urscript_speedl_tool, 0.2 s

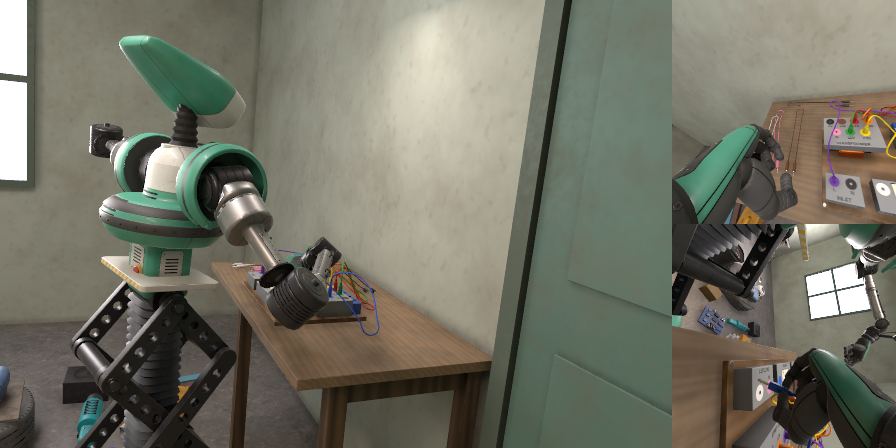R -77 439 1492, 12 78 62, -92 -15 36, 0, tips 18 36 106, 19 56 108, 7 45 63, -10 43 56, -22 42 51. L -283 272 1864, 24 95 -18, -58 0 -81, 10, tips 17 -29 106, 18 -65 108, 7 -43 74, -10 -40 66, -21 -39 60. Base. Camera 545, 2 16 99, 100 -9 0

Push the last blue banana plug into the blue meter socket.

speedl(in_tool([-0.182, 0.172, 0.096, 0.14, -0.93, -0.04]), a=5) # right
rq_move(255) # right
set_thumb([0.000, 0.000, 0.000]) # right
set_index([0.000, 0.000, 0.000]) # right
set_middle([0.000, 0.000, 0.000]) # right
set_ring([0.000, 0.000, 0.000]) # right
set_little([0.000, 0.000, 0.000]) # right
speedl(in_tool([0.000, 0.000, 0.000, 0.00, 0.00, 0.00]), a=5) # left
rq_move(229) # left
set_thumb([0.000, 0.000, 0.000]) # left
set_index([0.000, 0.000, 0.000]) # left
set_middle([0.000, 0.000, 0.000]) # left
set_ring([0.000, 0.000, 0.000]) # left
set_little([0.000, 0.000, 0.000]) # left
set_base([0.000, 0.000, 0.00])
